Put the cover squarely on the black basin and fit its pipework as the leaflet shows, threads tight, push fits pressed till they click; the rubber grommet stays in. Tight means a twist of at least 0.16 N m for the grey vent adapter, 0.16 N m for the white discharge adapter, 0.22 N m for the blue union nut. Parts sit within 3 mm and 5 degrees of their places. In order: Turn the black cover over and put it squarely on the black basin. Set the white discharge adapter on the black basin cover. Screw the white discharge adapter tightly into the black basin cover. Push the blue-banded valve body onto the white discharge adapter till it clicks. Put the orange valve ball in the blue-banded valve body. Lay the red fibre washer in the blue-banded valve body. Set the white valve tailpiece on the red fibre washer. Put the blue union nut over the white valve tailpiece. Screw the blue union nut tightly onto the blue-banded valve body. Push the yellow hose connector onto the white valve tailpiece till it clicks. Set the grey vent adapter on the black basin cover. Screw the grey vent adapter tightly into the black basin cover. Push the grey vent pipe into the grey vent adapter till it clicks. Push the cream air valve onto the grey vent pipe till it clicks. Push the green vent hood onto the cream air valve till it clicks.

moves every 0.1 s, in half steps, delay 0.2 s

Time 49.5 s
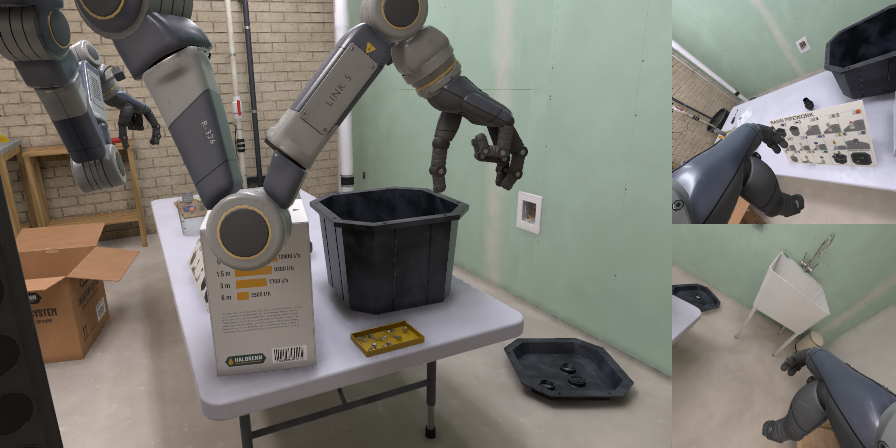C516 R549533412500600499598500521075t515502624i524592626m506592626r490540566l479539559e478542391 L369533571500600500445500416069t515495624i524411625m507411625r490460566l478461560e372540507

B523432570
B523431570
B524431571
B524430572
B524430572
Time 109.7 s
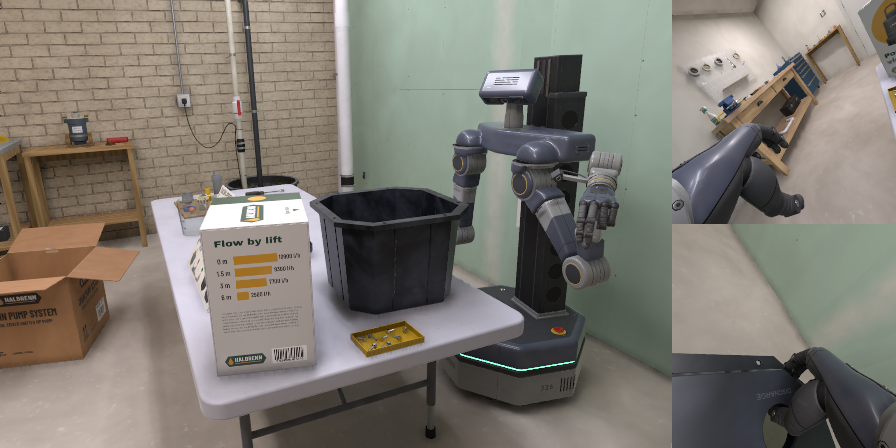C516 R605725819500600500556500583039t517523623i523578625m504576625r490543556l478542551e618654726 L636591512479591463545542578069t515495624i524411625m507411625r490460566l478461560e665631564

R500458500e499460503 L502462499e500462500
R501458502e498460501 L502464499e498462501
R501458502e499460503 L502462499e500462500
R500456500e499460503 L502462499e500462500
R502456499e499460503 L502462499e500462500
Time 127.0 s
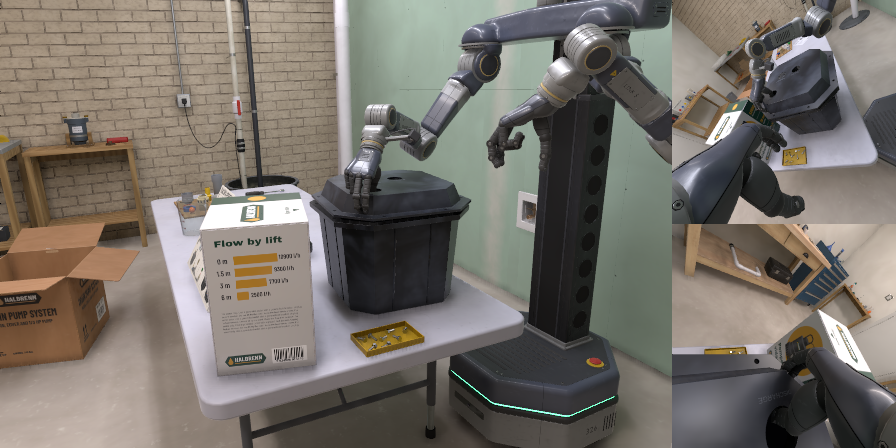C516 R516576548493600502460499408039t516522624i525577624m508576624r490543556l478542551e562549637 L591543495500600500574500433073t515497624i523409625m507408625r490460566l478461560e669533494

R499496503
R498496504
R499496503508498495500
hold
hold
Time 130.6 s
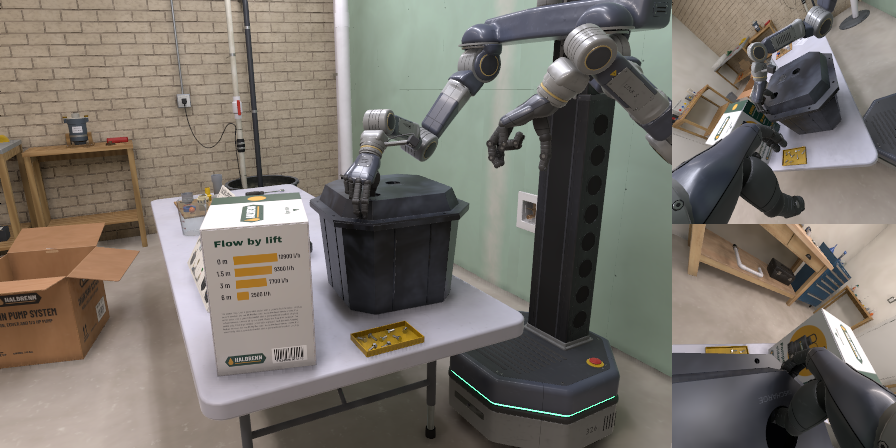C516 R515579548492600502462499407039t516522624i525577624m508576624r490543556l478542551e563550638 L591543495500600500574500433073t515497624i523409625m507408625r490460566l478461560e669533494

hold
hold
hold
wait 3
R502496503508502497500
hold
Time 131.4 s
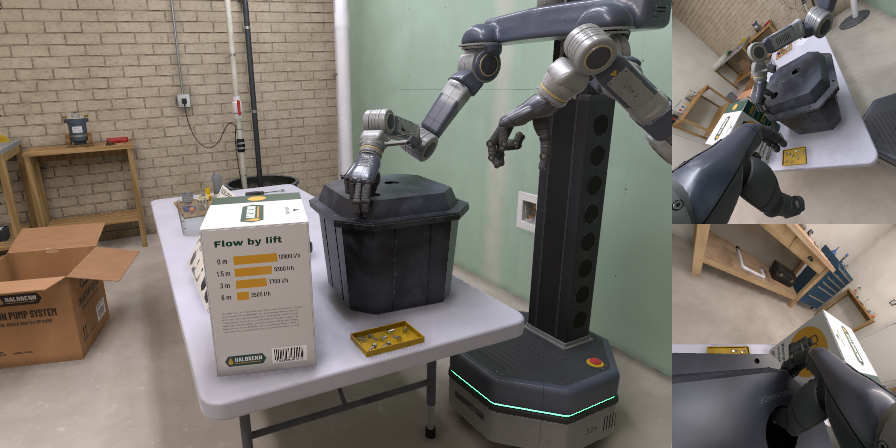C516 R515579548492600502464499407039t516522624i525577624m508576624r490543556l478542551e563549638 L591543495500600500574500433073t515497624i523409625m507408625r490460566l478461560e669533494

hold
R501494502510502496500
hold
hold
hold
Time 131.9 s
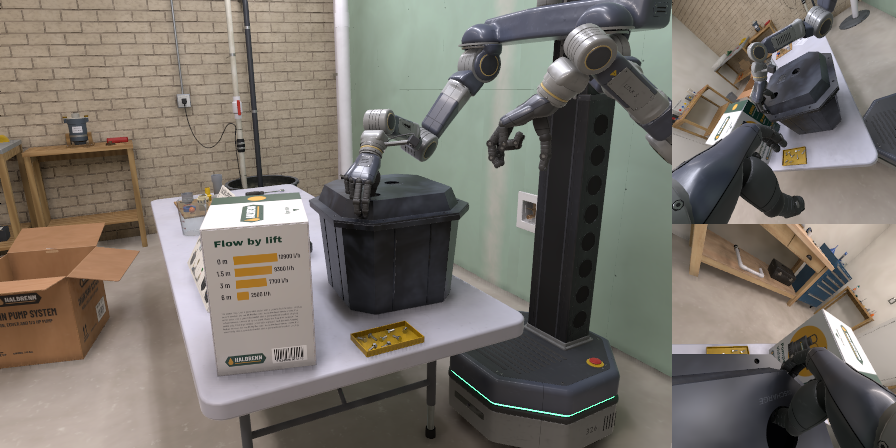C516 R515579548492600502462499407039t516522624i525577624m508576624r490543556l478542551e563550638 L591543495500600500574500433073t515497624i523409625m507408625r490460566l478461560e669533494

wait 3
R502496503
R502498503
hold
R502504503500500500500t502537486i496477494m498479492
Rt500513497i499492499m500492498
Rt500498500i500501500m500501500
Rt501496501i501502500m501502500
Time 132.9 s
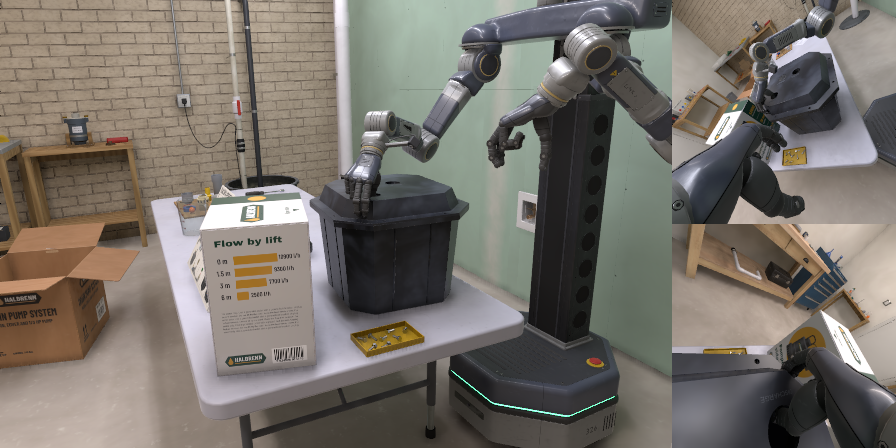C516 R515579548491600499462495408038t515523623i524577624m507576624r490543556l478542551e564551638 L591543495500600500574500433073t515497624i523409625m507408625r490460566l478461560e669533494

Rt501496500i500503500m501504500
Rt500496500i500503500m501504500
Rt500486500i500512500m500513500r500500503l501498502
Rt499488501i499514501m499509501r500499504l500499503
Ri499513500m498504500r500498507l500499504
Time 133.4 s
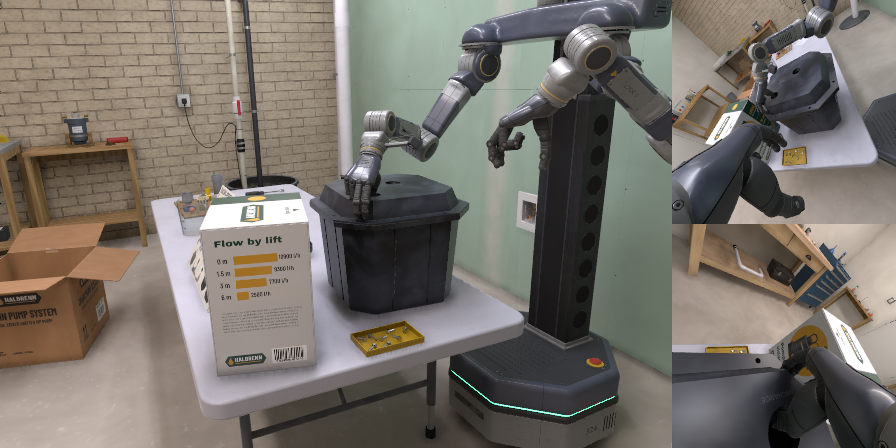C516 R515579548492600502462499407049t516517624i525581625m508581624r490543556l478542551e563550638 L591543495500600500574500433073t515497624i523409625m507408625r490460566l478461560e668533494

Ri499504500m499499500l500499503
Ri500496500r499500504l501498504
R501498502i500492501r499500504
Rr500500504l501499503
R501498502i500497500r500499504
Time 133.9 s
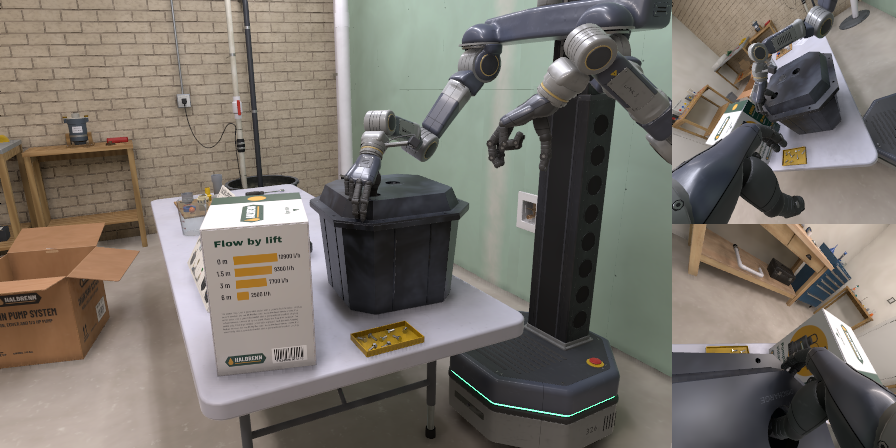C516 R515579548492600502462499407069t515506625i524592625m507587625r490541564l478539557e563550638 L591543495500600500574500433073t515497624i523409625m507408625r490460566l478461560e669533494

hold
Rr500500502
hold
R499498503
R499484503
R499464503r500501500
R501436502r500500498
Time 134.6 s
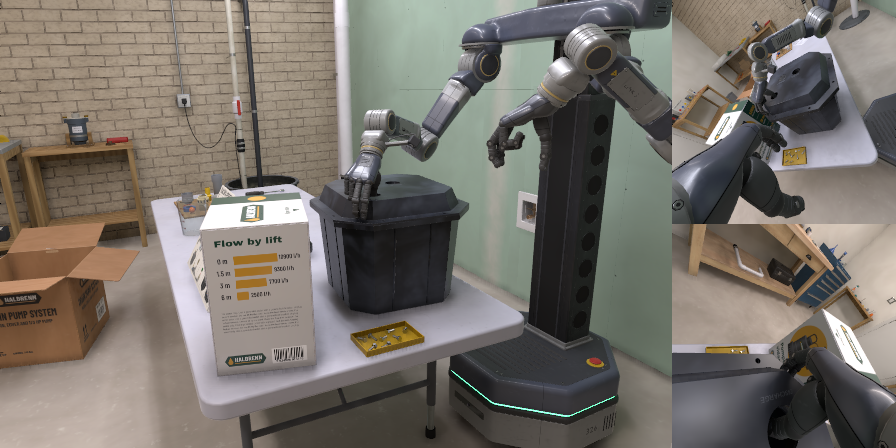C516 R515578548492600502462499407067t515506625i524588625m507587625r490540568l479539559e563550638 L591543495500600500574500433073t515497624i523409625m507408625r490460566l478461560e669533494

R504416507497500499500
R512408523493500500500e479482508
R521414544489498502500
R533434567483498504500
R545456585479498504500
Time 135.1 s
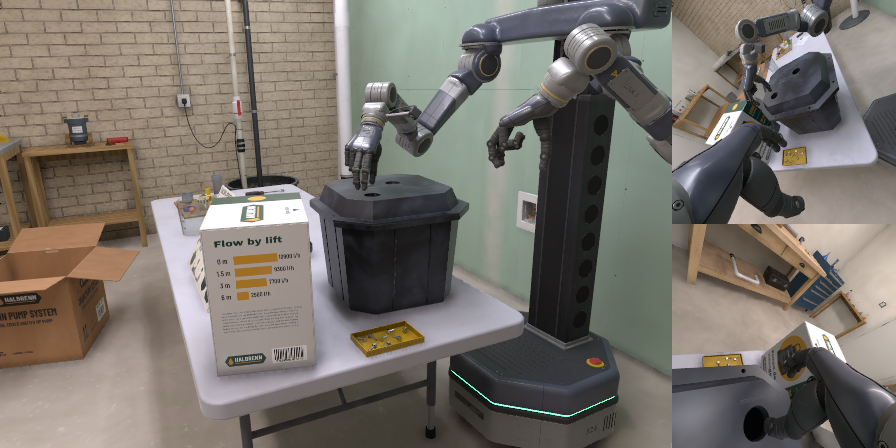C516 R517559551491600498462495408067t515506625i524588625m507587625r490540567l479539559e559546638 L591543495500600500574500433073t515497624i523409625m507408625r490460566l478461560e669533494

R548472595476498503500
R550478596476496503500
R550480596479496504500
R550482596481498503500
R548482595482498502500
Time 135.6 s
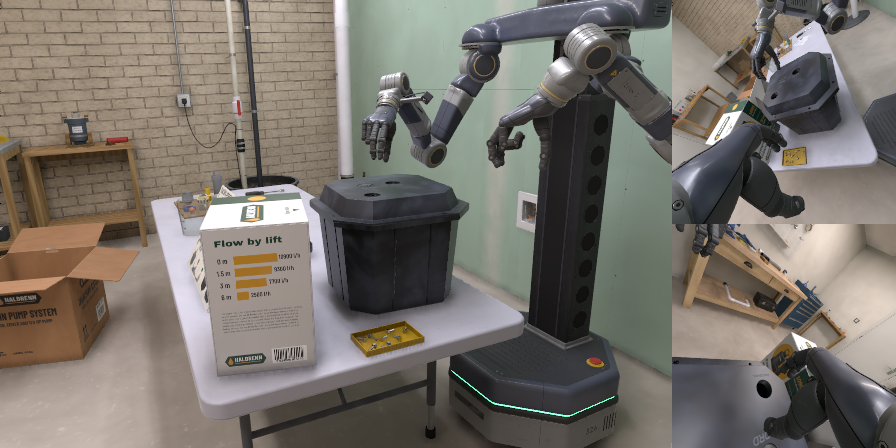C516 R529548574487597477465474410067t515506625i524588625m507587625r490540566l479539559e572558653 L591543495500600500574500433073t515497624i523409625m507408625r490460566l478461560e669533494

R545482590482498502500
R538486575485498502500
R529490557491498501500
R515494531496498500500
hold
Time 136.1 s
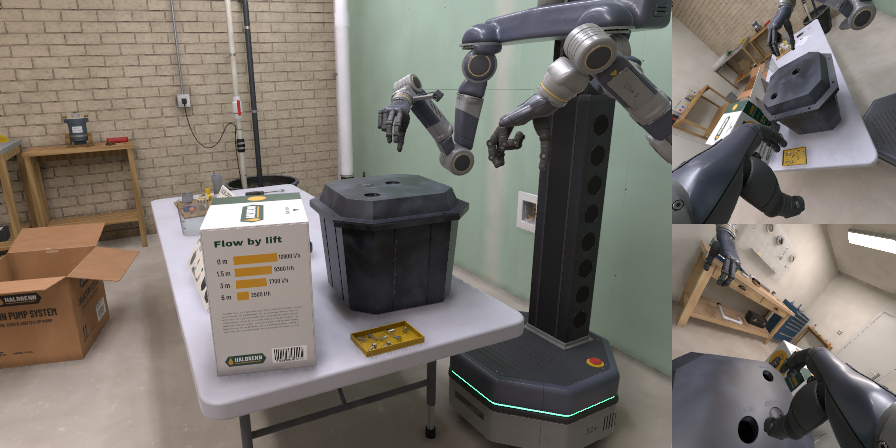C516 R540543597485591462468459415067t515506625i524588625m507587625r490540566l479539559e597567657 L591543495500600500574500433073t515497624i523409625m507408625r490460566l478461560e668533494

R501500502
hold
hold
hold
B500501494
B500503482
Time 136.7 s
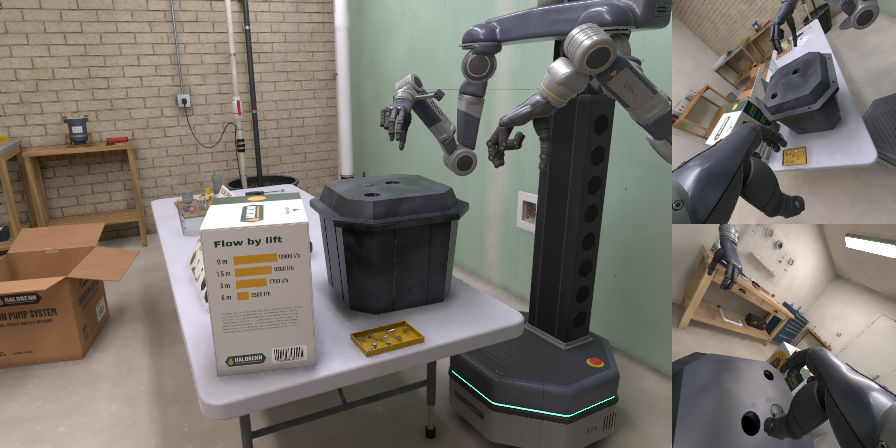C516 R542542599485591461468458415067t515506625i524588625m507587625r490540566l479539559e599567657 L591543495500600500574500433073t515497624i523409625m507408625r490460566l478461560e668533494

B500506469
R501500502 B500509458
B501511448
B501512439
B501512433
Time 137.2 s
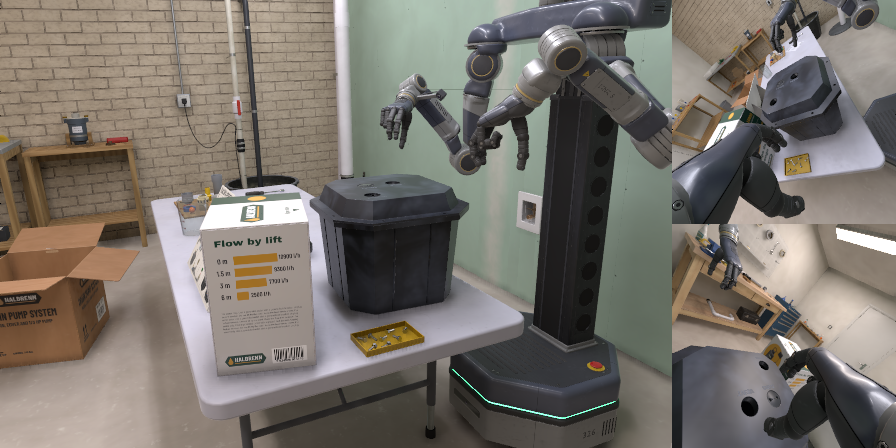C516 R542543608481591463459458419067t515506625i524588625m507587625r490540566l479539559e604567659 L580543499500600500567500425073t515497624i523409625m507408625r490460566l478461560e659533491

B501513429
B501514426
B501514426
B501514428
B500513433
